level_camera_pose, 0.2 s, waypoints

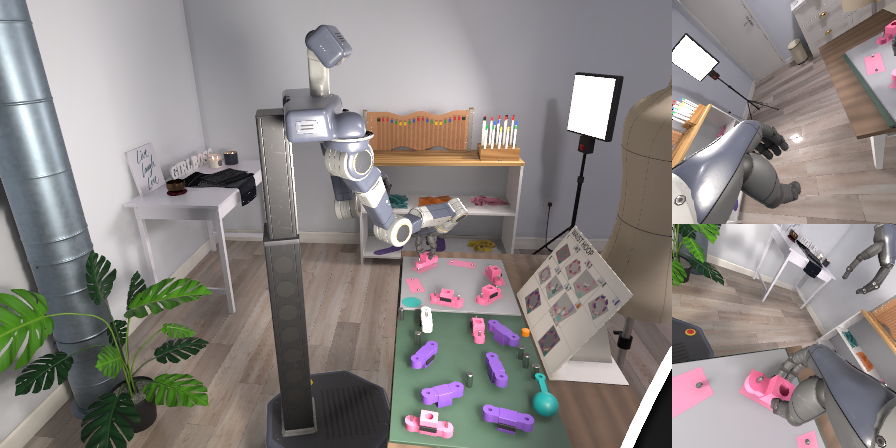R 308 773 1544, -1 100 0, -56 0 83, 26, tips 15 27 124, 24 68 125, 6 68 125, -10 43 56, -22 42 51. L 157 637 1869, 0 100 0, -98 0 -20, 49, tips 15 -15 124, 21 -79 125, 4 -79 125, -12 -79 122, -28 -81 109. Base. Camera 849, -2 38 93, 100 4 0
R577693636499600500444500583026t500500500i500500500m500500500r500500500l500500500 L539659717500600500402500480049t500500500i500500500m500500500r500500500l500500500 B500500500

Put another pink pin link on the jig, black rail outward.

R576694637500600502443498582011t502526491i498487496m499485495l501499501 L539659717500600500402500480048m500501500
